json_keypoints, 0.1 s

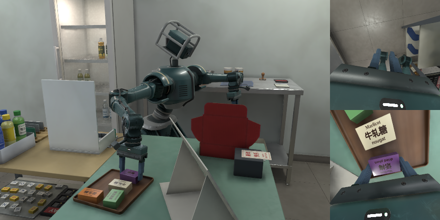R 323 -734 32, 0 -13 -99, -99 -15 2, 73. L 361 187 88, 15 0 -99, 0 -100 0, 25. Base. Camera 1017 -1452 559, -57 78 -26, 81 59 -1
{"right": {"points": [322.0, -718.1, 150.6, 368.4, -726.6, 30.9, 276.6, -740.7, 32.3]}, "left": {"points": [342.9, 187.5, 206.6, 361.3, 164.7, 88.1, 361.4, 209.6, 88.0]}, "base": [0.0, 0.0, 0.000]}

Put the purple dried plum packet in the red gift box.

{"right": {"points": [319.4, -705.9, 184.6, 364.1, -713.1, 64.9, 276.8, -729.7, 66.3]}, "left": {"points": [342.9, 187.6, 206.7, 361.3, 164.8, 88.2, 361.5, 209.7, 88.1]}}
